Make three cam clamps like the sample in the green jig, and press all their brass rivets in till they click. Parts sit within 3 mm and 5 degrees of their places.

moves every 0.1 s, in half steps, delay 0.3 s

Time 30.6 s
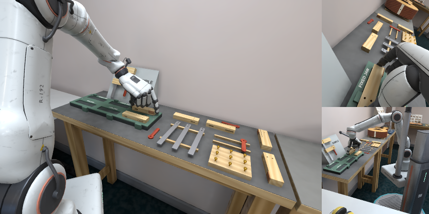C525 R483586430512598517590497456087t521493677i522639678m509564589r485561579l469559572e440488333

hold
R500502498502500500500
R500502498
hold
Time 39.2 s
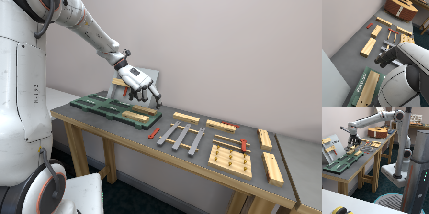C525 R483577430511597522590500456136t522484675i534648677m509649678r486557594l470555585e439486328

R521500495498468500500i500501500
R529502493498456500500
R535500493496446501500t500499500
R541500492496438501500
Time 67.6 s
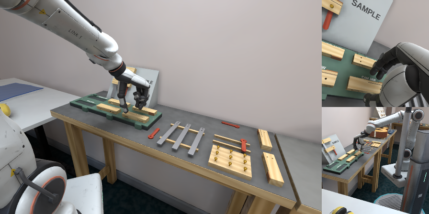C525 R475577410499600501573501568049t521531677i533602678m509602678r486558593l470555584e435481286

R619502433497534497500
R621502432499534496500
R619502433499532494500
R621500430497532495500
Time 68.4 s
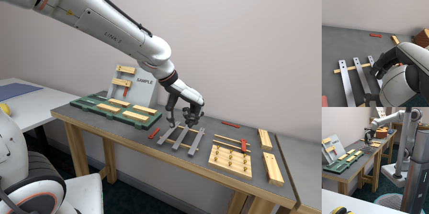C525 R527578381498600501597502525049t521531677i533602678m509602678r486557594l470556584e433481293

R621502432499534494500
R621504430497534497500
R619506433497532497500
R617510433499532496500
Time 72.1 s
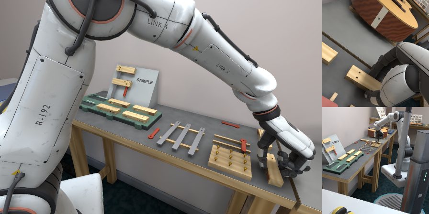C525 R596592342500600500592500460030t521540677i534591679m509591679r486557594l470556584e475490313

Rt504536487i497482494m499483493r500500496l501501496
Rt504538485m499482492r500501496
Rr500501496l500501497
Rt504537486r500501496l500501497
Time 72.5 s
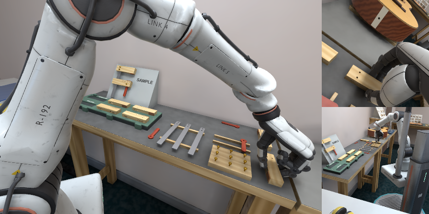C525 R596592342500600500592500460028t521541676i534590678m509591678r486557589l470556580e475490313

R498496499m499483492r500501496l500501497
R493488498
R486476495500498500500t504535487m500483493r499501497l500501498
R472458495500496500500
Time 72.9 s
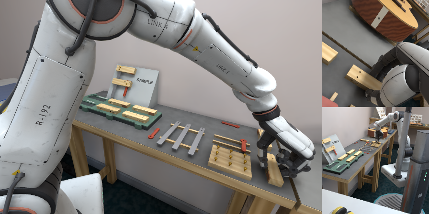C525 R596592342500600500592500460027t521542676i533591678m508591678r486558583l470558575e475490313

R458446498500492500500
R438444509500488500500t503534487m499484493r500502498l500501499
R421448520500484502500
R405464539500480502500t503533488i498483494r500502499
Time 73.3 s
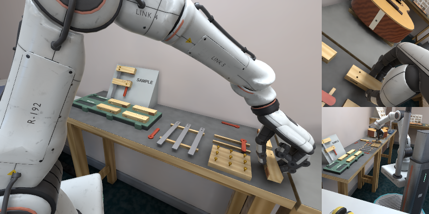C525 R592586342500600500593500462027t522542676i533591678m509591678r486559581l469559573e470488311

R394478554500476502500t503534488
R386490564499474502500i498482494
R383496567499474504500t503535487
R380500572501472504500
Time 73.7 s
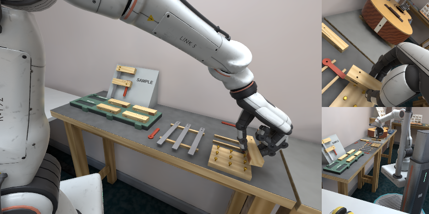C525 R574576348501600500597500475027t521542676i533591678m509591678r486560580l469560572e454482306

R382500571501472504500
R382500571501472506500
R380500572501472506500
R382500571501472504500
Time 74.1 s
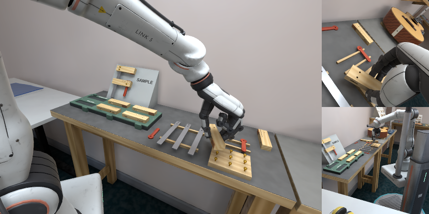C525 R545575365501600499600499498027t521542676i534590678m509591678r486561580l469560572e436480296

R381500569501472504500
R382500571501472506500
R382502571501472506500
R380500572501470506500
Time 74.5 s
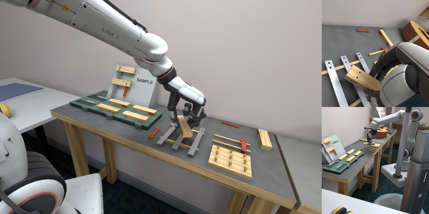C525 R522575378501600499599499516027t521542676i534590678m509591678r486561580l469560572e431481290

R380500572500470506500
R384500571500472506500
R384502571501472506500
R380500572501472506500
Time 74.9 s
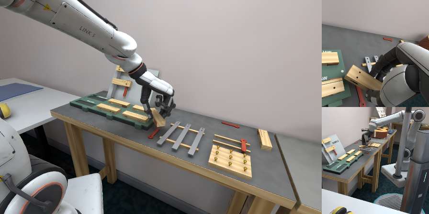C525 R496575394501600498593500536027t521542676i534590678m509591678r486561580l469560572e432482284

R383500569501472504500
R382500571501470504500
R380500572501470506500
R384498571501472506500
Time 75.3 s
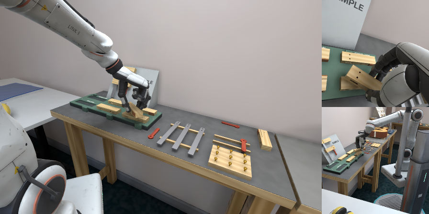C525 R470576409501600497584501554027t521542676i534590678m509591678r486561580l469560572e437481288

R386498570501472504500t505535487m499483493
R383500569501472504500
R382500571501472504500
R389502575501474504500
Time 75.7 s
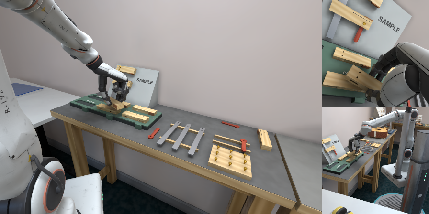C525 R444576424501600497570502571027t521542676i534590678m509591678r486561580l469560572e438480299

R403508580501476504500
R428518584503478503500
R450524589503482503500
R476528584503486503500
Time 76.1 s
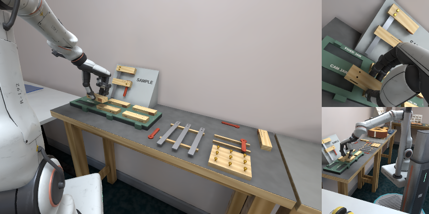C525 R420576440501600496555503583027t522542676i534591678m509591678r486561580l469560572e433482314

R493526572503492503500
R503520553503496503500
R506514532
R504506516
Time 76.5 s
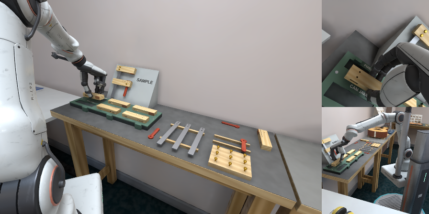C525 R411582459501600495544504590027t522542676i534591678m509591678r486561580l469560572e428488331

hold
hold
hold
R502498500502500500500
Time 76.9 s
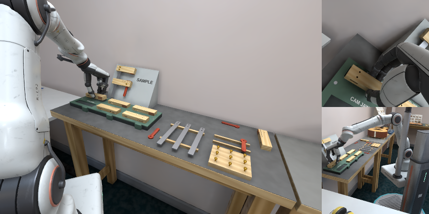C525 R411585465500600496543504590027t522542676i534591678m509591678r486561580l469560572e427491339

hold
R502500500
R504504501502500500500
R505506503
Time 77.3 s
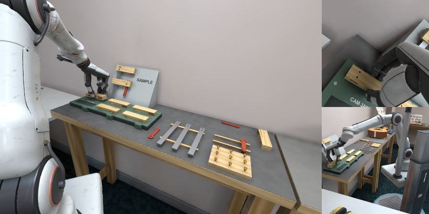C525 R411585465500600497543503590027t522542676i534591678m509591678r486561580l469560572e427491338

R505504503
R502504501
R499504502
R499502504
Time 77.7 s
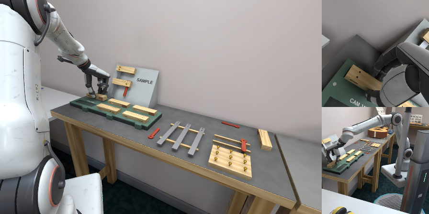C525 R412586466501600498543502590027t522542676i534591678m509591678r486561580l469560572e427491339

R500502502
R502502500502500501500
R501506498504500501500
R503508497507500502500
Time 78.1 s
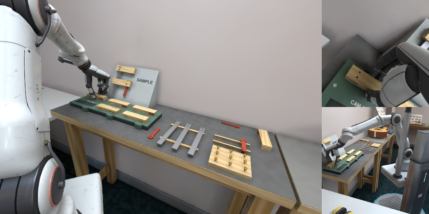C525 R411587467501600497543502590027t522542676i534590678m509590678r486561580l469560572e427492340

hold
hold
R502498500
hold
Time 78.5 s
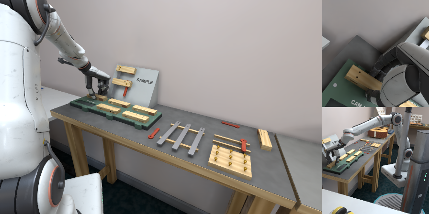C525 R411588466499600501543500590027t522542676i534590678m509590678r486561580l469560572e427491339

hold
hold
hold
R501498498
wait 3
Rt502522493i498489496m499490496
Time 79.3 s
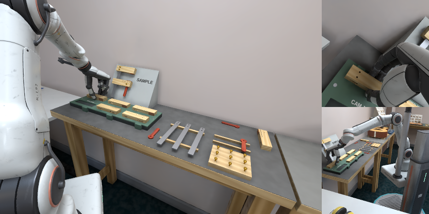C525 R411587466499600501543500590027t522542676i534590678m509590678r486561580l469560572e428491338

Rt500504499i500498499m500498499
Rt500499500i500501500m500501500
Rt500499500i500501500m500501500
Rt500499500i500502500m500502500
Rt500498500i500502500m500502500r501500500l499500500
Rt500495500i500505500m500505500r501499502l500498503
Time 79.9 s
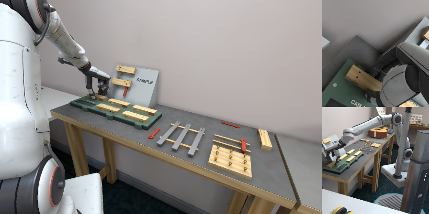C525 R412587466499600501543500590030t522540676i534592678m509592678r486561580l469560572e428491338

Rr500499505l500498504
Rt500496500r500496507l502497508
Rr499498508l501499504
R500496500t500498501r499500506l502497505
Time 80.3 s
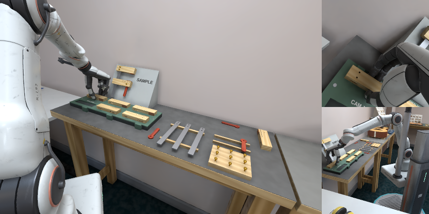C525 R412587466499600501543500590038t522536676i534596678m509596678r487560581l468558574e428491338

R500490500r499500506l501498504
R501482498t500501500r500500503
R501468498t500502500r500500503
R503458497r500500502l500501502
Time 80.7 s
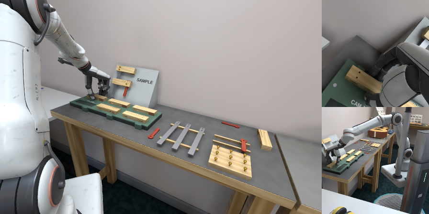C525 R411587467499600501543500590043t522534676i534598678m509598678r486557589l469556580e428491338

R510452489
R521452478
R538460464
R558472452t500496500i500505500m500505500
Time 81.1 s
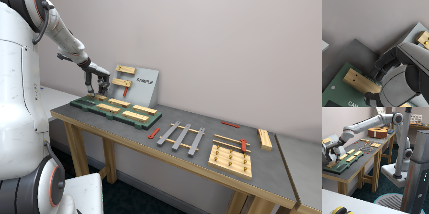C525 R412581466499600501544499590042t522534677i534598678m509598678r486558593l470555584e428490336

R580486441t500490500i500510500m500510500
R595496437t500485500i500515500m500515500
R610502437t500483500i500517500m500517500
R615504442t500482500i500517500m500518500
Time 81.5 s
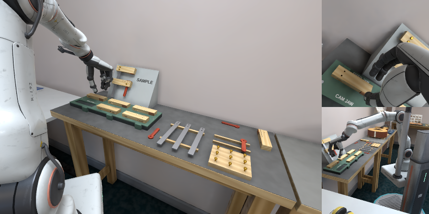C525 R420573459499600501543499590043t522534677i534598678m509598678r486557594l469555585e432486327

R620504445498500499500t500482500i500517500m500518500
R623502448t500482500i500517500m500518500
R622502451t500482500i500514501m500517500
R621504449t500483499i500517500m500517500
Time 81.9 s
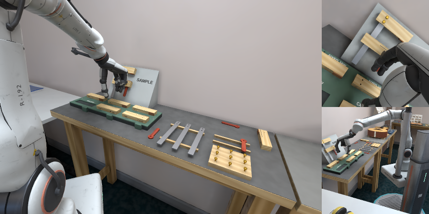C525 R443573446499600502543499590082t521515677i534618678m509618678r486557594l469555585e437482313

R623504448t500487498i500513499m500513500
R625504448
R619504449
R619504449
